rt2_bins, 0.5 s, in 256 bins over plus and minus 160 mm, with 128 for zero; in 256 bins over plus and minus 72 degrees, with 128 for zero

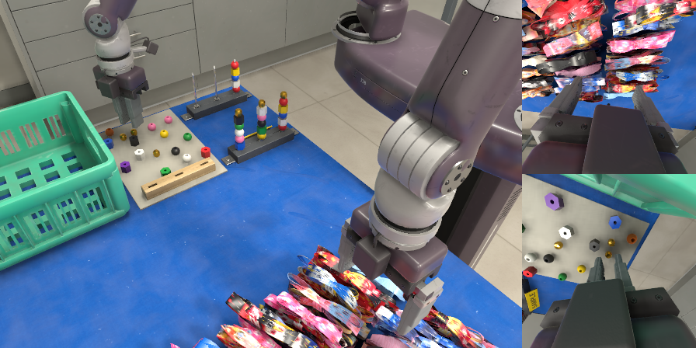R 474 -440 46, 0 0 -100, 50 -86 0, 22. L 373 179 107, 0 0 -100, 0 -100 0, 94. Base. Camera 650 329 566, -41 -61 -68, -83 56 0

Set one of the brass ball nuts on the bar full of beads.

0 128 128 117 128 128 128 195 128 128 128 128 128 128 0 128 128 128
